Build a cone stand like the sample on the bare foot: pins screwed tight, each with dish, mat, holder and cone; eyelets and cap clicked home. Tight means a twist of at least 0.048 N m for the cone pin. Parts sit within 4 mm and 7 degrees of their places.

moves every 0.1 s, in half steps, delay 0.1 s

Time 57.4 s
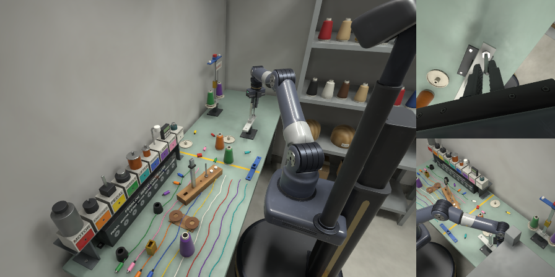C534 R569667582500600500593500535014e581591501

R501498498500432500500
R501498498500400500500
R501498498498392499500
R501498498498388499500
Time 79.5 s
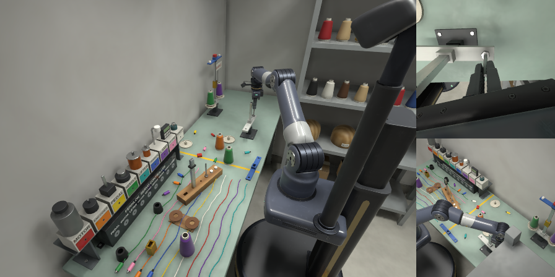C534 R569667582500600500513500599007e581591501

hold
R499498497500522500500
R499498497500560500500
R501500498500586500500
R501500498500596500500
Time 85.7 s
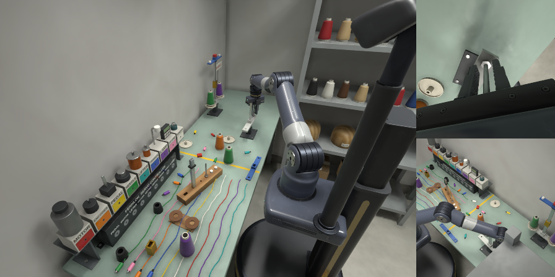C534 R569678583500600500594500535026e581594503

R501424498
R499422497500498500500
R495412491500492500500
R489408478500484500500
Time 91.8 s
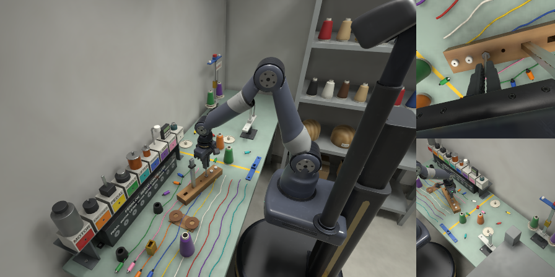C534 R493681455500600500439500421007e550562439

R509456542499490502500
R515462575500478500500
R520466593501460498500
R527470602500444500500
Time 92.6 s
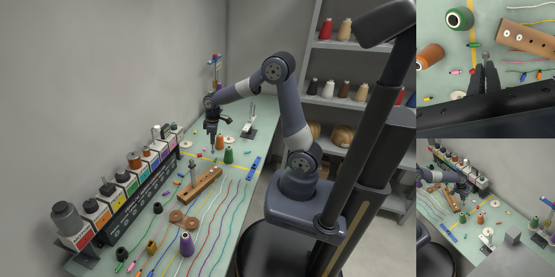C534 R502666489499600499495499400007e559560448

R556480596500428500500
R561480594500428500500
R564484587502430501500
R567486584502430501500
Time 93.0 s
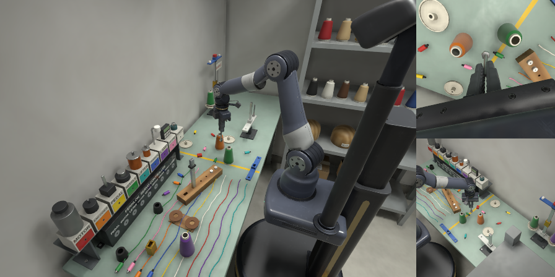C534 R516662512498600499553500415007e565561458

R574486584501428498500
R579486582503428499500
R580490574502430501500
R585494572500428500500
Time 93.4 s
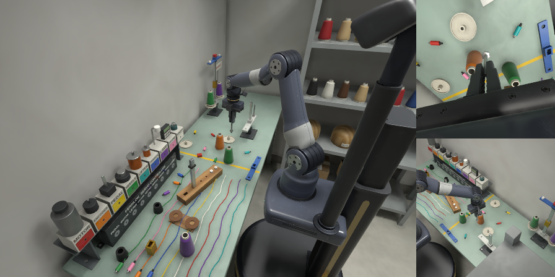C534 R530660528498600499585501448007e569562463

R585500563501432498500
R580506552500438500500
R555514533500454500500
R534518518503470499500
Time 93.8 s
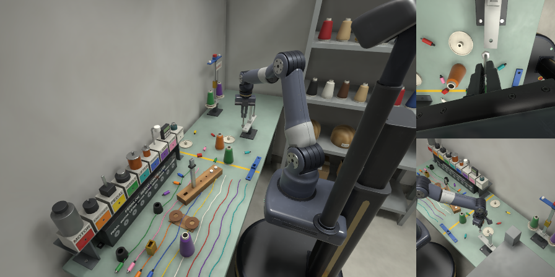C534 R549661541498600498600502496007e576565471

R515510506503484499500
R503502499
hold
hold
hold
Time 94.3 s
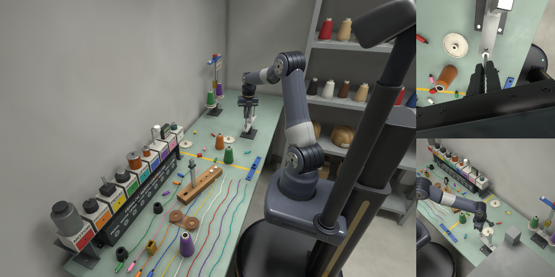C534 R550662542499600499600501503007e576565472

hold
hold
R499498497
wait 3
R502500501
R504502506
R505502509
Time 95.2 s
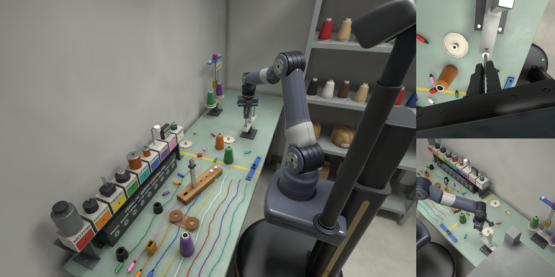C534 R550663542499600499600501503007e576565472

R505502509
R504504506
R503506503
R500508500
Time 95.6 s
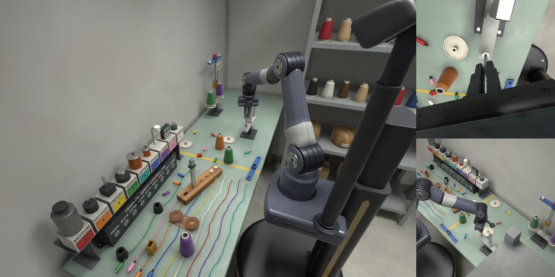C534 R551663544499600499600501503007e576566474

R501508498
R501510498
R501510498
R501510498
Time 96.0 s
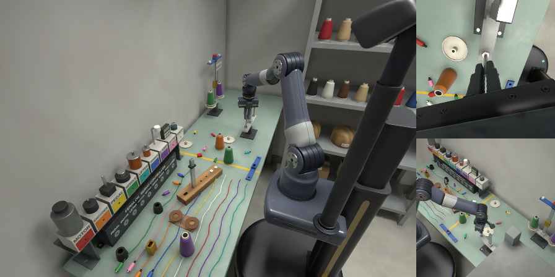C534 R551666544499600499600501503007e576566474

R501510498
R500498500
hold
hold
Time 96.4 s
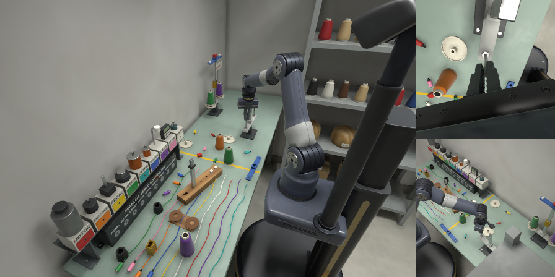C534 R551666544499600500600501503007e576566475

hold
hold
hold
R503500499500550500500
R503500499500598500500
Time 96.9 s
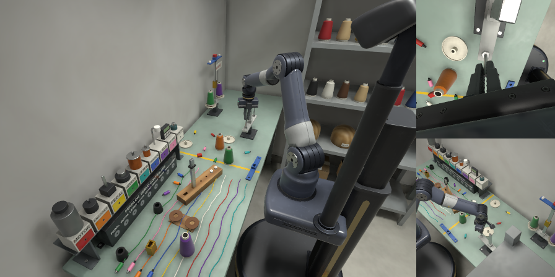C534 R551666544499600499599501488007e576567475

R500500500500614500500
R500500500500616500500
R500500500500620500500
R501500498498620499500
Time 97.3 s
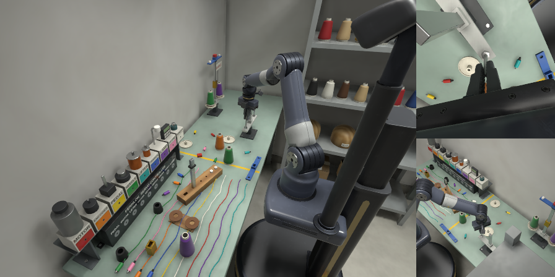C534 R551666544498600499564501423007e576567475

R501500498498618499500
R501500498499618497500
R501500498498620499500
R500500500500618500500
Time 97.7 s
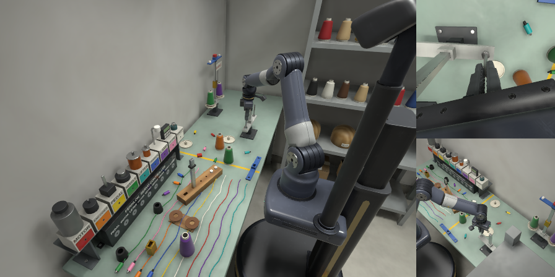C534 R551666544499600500481499402007e576566475

R501500498500620500500
R500500500498616499500
R500500500498618499500
R501502498498618499500
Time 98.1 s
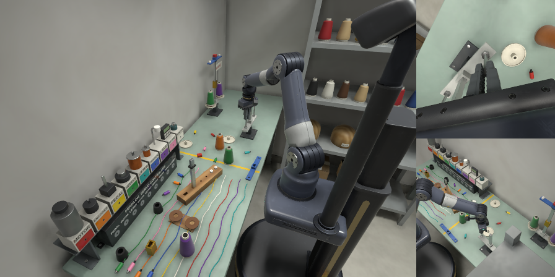C534 R551666544499600500411499454007e576566474

R503502499499618502500
R503502499499618502500
R500502500498618499500
R500502500498618499500
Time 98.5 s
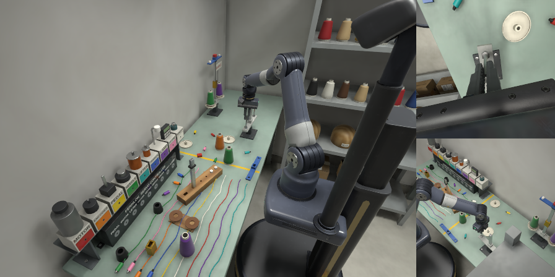C534 R551666544499600500413499549007e576566475

R500502500499618502500
R503502499499618502500
R503502499498620499500
R500502500498618499500
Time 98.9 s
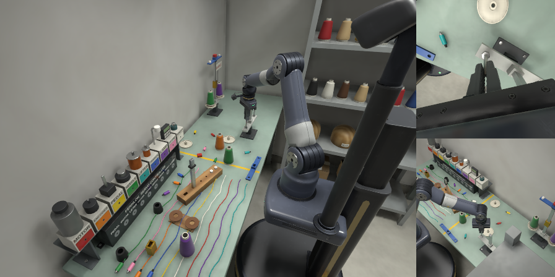C534 R551666544499600500473500596007e576566474

R500502500500616500500
R500500500500618500500
R501500498499618502500
R501500498499608502500
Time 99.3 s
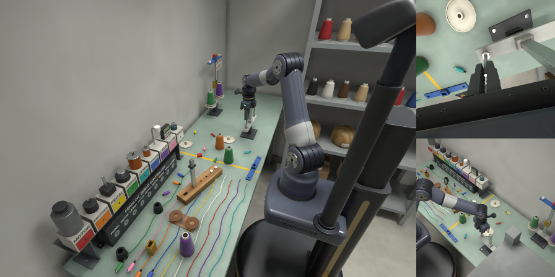C534 R551666544499600499558501582007e576567475

R501500498500570500500
hold
hold
hold
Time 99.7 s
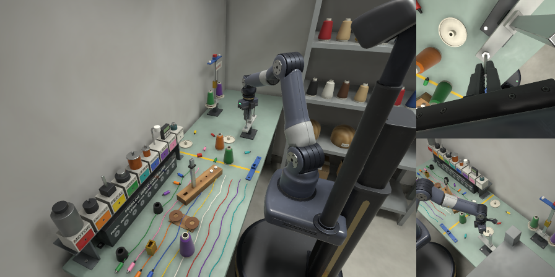C534 R551666544499600500586501551007e576566475

R500500500497500501510
R500500500497500501507
R501500498500500500500
hold
R501498498500476500500
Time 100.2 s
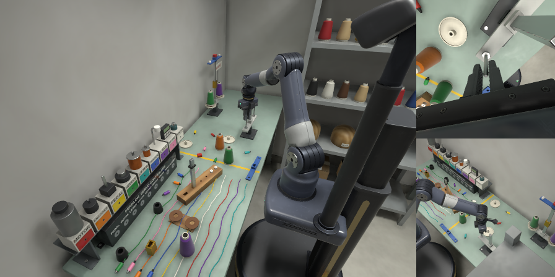C534 R551667544499600499586501551014e576567475

R500498500500430500500
R500500500502400501500
R501500498501390503500
R501498498499390502500
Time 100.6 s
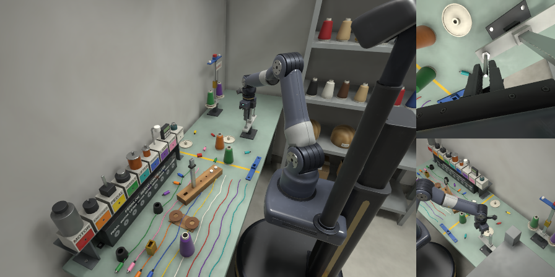C534 R551667544499600499547501588014e576567475

R500498500500388500500
R500500500502388501500
R501500498502388501500
R501498498500388500500
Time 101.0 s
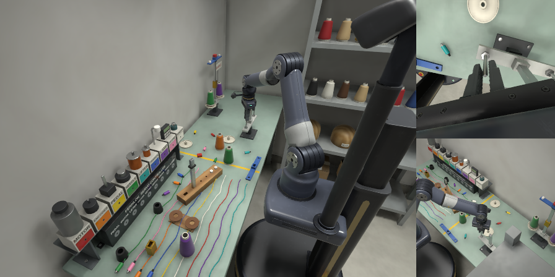C534 R551667544499600499476500597014e576567475

R501498498500388500500
R500500500500390500500
R500500500500388500500
R501498498500390500500
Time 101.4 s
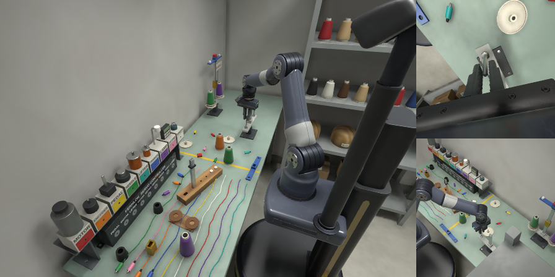C534 R551666544499600499412499547014e576567475

R501498498501388503500
R501498498501388503500
R501500498500388500500
R500500500500388500500
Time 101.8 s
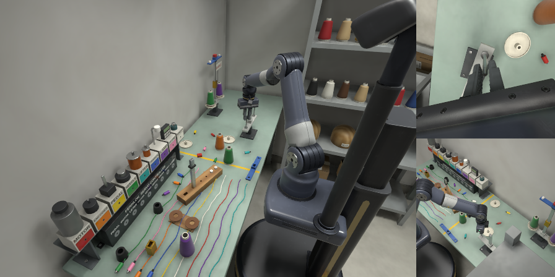C534 R551666544498600499406498466014e576567475

R500500500500388500500
R501498498502388501500
R501498498502390501500
R501498498500388500500
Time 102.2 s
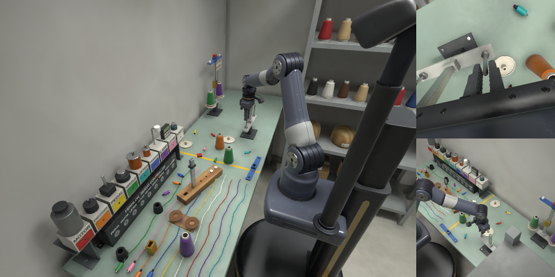C534 R551666544499600499462499408014e576567475

R500500500500386500500
R500500500502388501500
R501498498502390501500
R501498498500390500500
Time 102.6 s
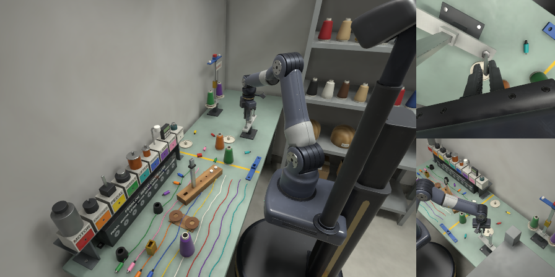C534 R551666544499600499554500416014e576567475

R500500500500392500500
R500500500499388502500
R501498498501388503500
R501498498502414501486
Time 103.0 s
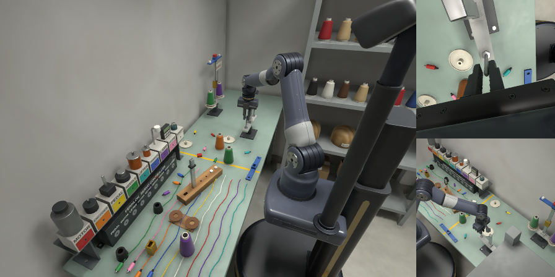C534 R551666544499600499596501472014e576567475

R501498498500460500500
R500500500500490500500
hold
R501500498500524500500
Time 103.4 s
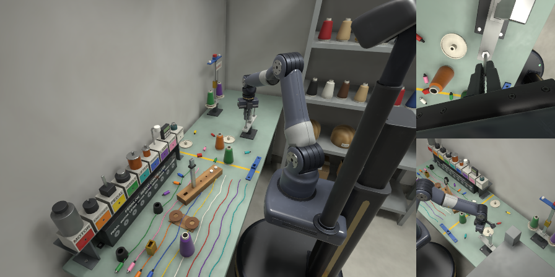C534 R551666544499600499599501511007e576567475

R501500498500570500500
R501500498500602500500
R501500498498610499500
R500500500498608499500
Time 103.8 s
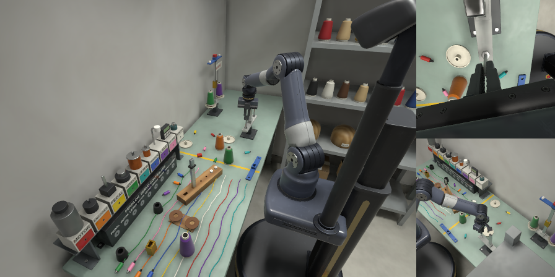C534 R551666544499600500594501467007e576567475

R500500500500610500500
R501500498500612500500
R503500499498612499500
R503500499498610499500
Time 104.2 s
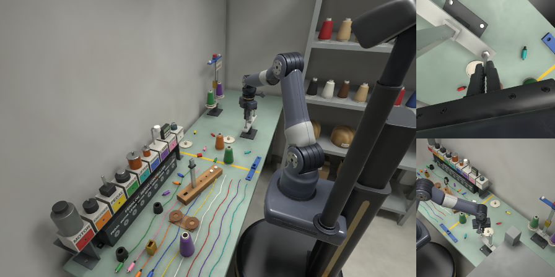C534 R551666544499600500539500408007e576567475

R501500498498612499500
R500500500500610500500
R500500500498610499500
R501500498498612499500
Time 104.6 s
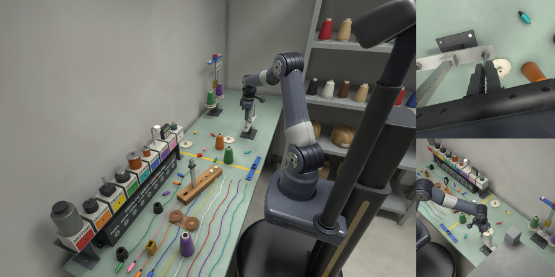C534 R551666544499600500449499414007e576567475

R501500498500612500500
R501500498500610500500
R500500500498610499500
R501500498498612499500
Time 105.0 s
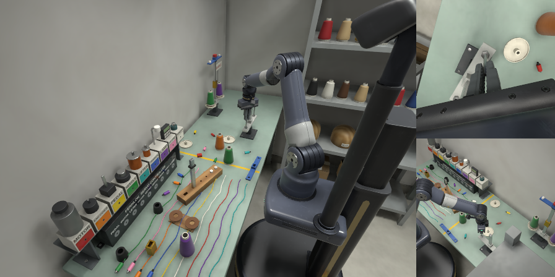C534 R551666544499600500405499470007e576566475

R501500498497612501500
R501500498499612502500
R500500500500610500500
R498500499498612499500
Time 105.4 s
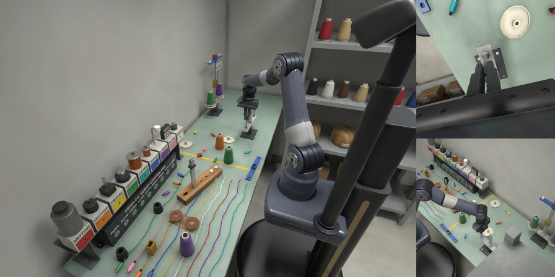C534 R551666544499600499414499551007e576567475

R500500500498612499500
R501500498500610500500
R501500498500612500500
R501500498500610500500
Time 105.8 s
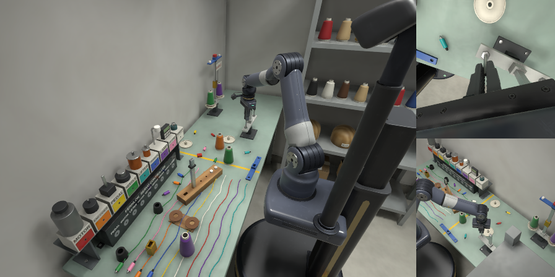C534 R551667544499600499480500598007e576567475

R501500498498610499500
R501500498498610499500
R501500498498610499500
R501500498498584499500
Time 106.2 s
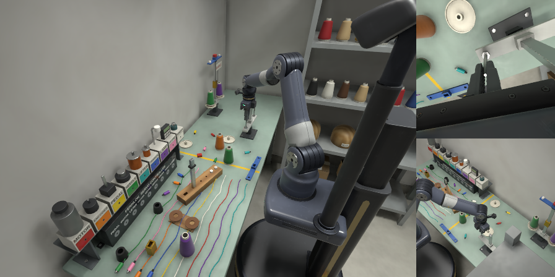C534 R551667544499600499567501574007e576567475

R501500498500544500500
hold
hold
R500500500498500499510
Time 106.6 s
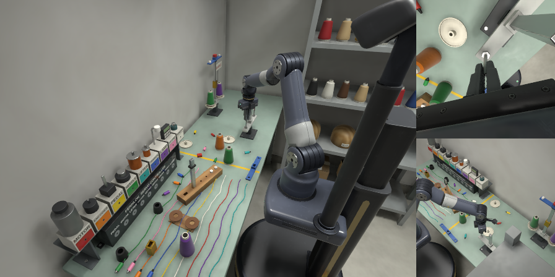C534 R551667544499600500586501551007e576566475

R500500500498500499507
hold
hold
R501498498500492500500
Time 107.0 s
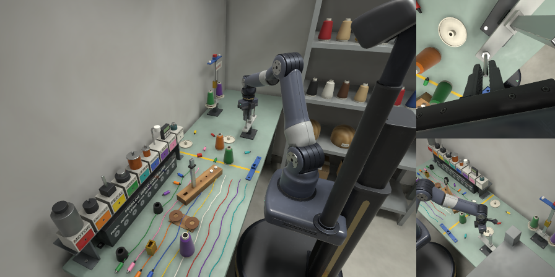C534 R551667544499600499586501551014e576567475

R501498498502454501500
R501500498501412503500
R501500498499392502500
R500500500500388500500
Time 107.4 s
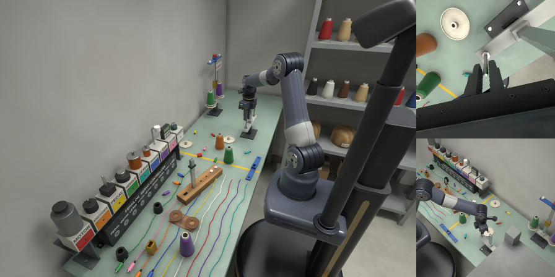C534 R551667544498600499556502583014e576567475

R500498500502388501500
R501498498502388501500
R501498498500390500500
R500500500500390500500
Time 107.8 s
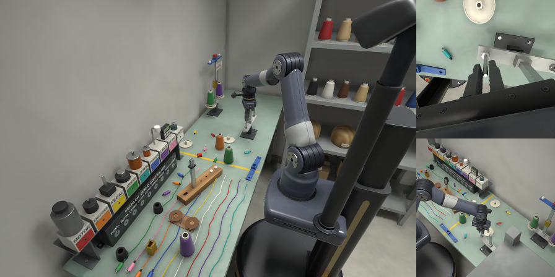C534 R551667544499600499475500597014e576567475

R500500500500390500500
R501498498500388500500
R501498498499390502500
R501500498501390503500
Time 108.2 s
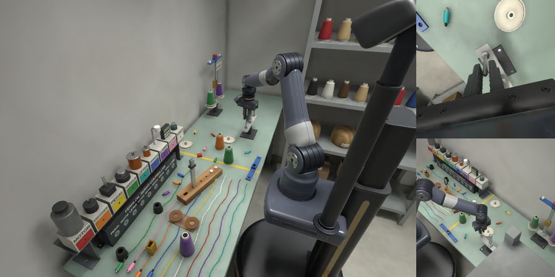C534 R551667544499600499417500555014e576567475

R500500500502388501500
R500498500500390500500
R501498498500388500500
R503500499502390501500
